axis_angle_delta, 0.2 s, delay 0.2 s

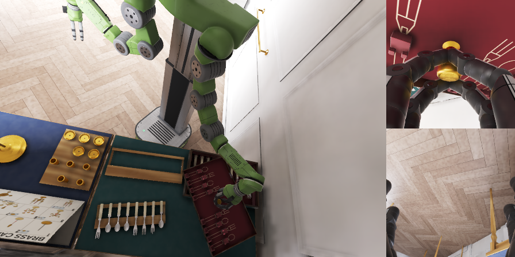R 188 -618 261, 8 -30 -95, 49 84 -23, 126, tips 18 -74 147, 18 74 147, -18 74 147, -18 -74 147. L 349 644 153, 41 -6 -91, 7 100 -3, 0, tips 20 2 145, 18 -7 146, -18 -5 147, -18 4 146. Base. Camera 618 411 1100, -46 -12 -88, -63 75 22

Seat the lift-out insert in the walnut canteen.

right position: 0.0 0.0 0.0; rotation: 0.99 0.12 -0.03 0.1
left position: -1.4 -0.7 0.2; rotation: -0.04 -0.01 -1.00 22.0; gripper: 0.0; thumb: -0.1 -3.0 -2.2; index: 0.0 4.3 -3.5; middle: 0.0 4.6 -3.9; ring: 0.0 -4.3 -3.6
base: 0.0 0.0 0.0
